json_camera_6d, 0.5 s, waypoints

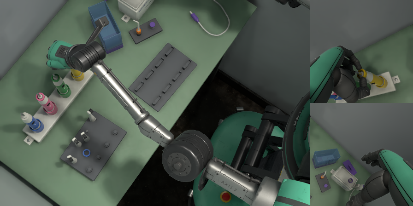R 16 -349 1081, -1 26 97, -91 -41 10, 96, tips 15 -12 123, 21 106 124, 4 106 125, -13 107 122, -28 104 102. L -242 -123 1220, 2 23 97, 90 41 -11, 10, tips 18 -29 106, 18 -62 108, 7 -44 69, -10 -41 61, -22 -40 55. Base. Camera 1309, 2 -26 -97
{"right": {"position": [0.016, -0.349, 1.081], "rotation": [-0.418, 0.876, -0.240, -0.908, -0.407, 0.096], "gripper": 0.096, "thumb": [0.015, -0.012, 0.123], "index": [0.021, 0.106, 0.124], "middle": [0.004, 0.106, 0.125], "ring": [-0.013, 0.107, 0.122], "little": [-0.028, 0.104, 0.102]}, "left": {"position": [-0.242, -0.123, 1.220], "rotation": [0.426, -0.883, 0.197, 0.905, 0.412, -0.109], "gripper": 0.010, "thumb": [0.018, -0.029, 0.106], "index": [0.018, -0.062, 0.108], "middle": [0.007, -0.044, 0.069], "ring": [-0.010, -0.041, 0.061], "little": [-0.022, -0.040, 0.055]}, "base": [0.000, 0.000, 0.000]}

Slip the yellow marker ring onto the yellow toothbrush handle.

{"right": {"position": [0.016, -0.349, 1.081], "rotation": [-0.418, 0.876, -0.240, -0.908, -0.407, 0.096], "gripper": 0.096, "thumb": [0.015, -0.012, 0.123], "index": [0.021, 0.106, 0.124], "middle": [0.004, 0.106, 0.125], "ring": [-0.013, 0.107, 0.122], "little": [-0.028, 0.104, 0.102]}, "left": {"position": [-0.242, -0.122, 1.222], "rotation": [0.426, -0.883, 0.197, 0.905, 0.412, -0.110], "gripper": 0.007, "thumb": [0.017, -0.030, 0.105], "index": [0.019, -0.060, 0.107], "middle": [0.007, -0.044, 0.068], "ring": [-0.010, -0.041, 0.061], "little": [-0.021, -0.040, 0.055]}, "base": [0.000, 0.000, 0.000]}
